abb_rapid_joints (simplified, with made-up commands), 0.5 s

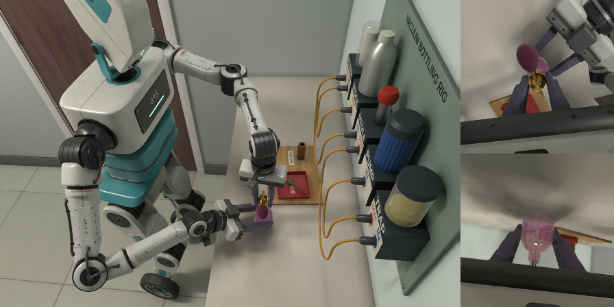R joints 14 47 -44 115 -151 29 -165, 504 -97 30, 67 57 -48, -65 76 0, 60. L joints 89 -12 -88 51 88 -91 154, 503 -99 120, 0 0 -100, -100 -2 0, 34. Torso joints 378. Base. Camera 641 -683 1012, -25 62 -74, 95 29 -8
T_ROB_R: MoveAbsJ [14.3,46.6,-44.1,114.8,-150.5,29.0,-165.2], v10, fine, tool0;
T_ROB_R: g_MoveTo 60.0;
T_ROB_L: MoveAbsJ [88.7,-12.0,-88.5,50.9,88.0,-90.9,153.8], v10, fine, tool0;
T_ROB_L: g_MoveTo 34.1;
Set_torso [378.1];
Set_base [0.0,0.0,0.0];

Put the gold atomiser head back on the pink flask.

T_ROB_R: MoveAbsJ [14.2,46.6,-44.1,114.8,-150.5,28.8,-165.2], v10, fine, tool0;
T_ROB_R: g_MoveTo 45.5;
T_ROB_L: MoveAbsJ [88.1,-11.6,-88.8,51.6,87.4,-90.2,154.1], v10, fine, tool0;
T_ROB_L: g_MoveTo 21.8;
Set_base [-0.1,0.0,0.0];
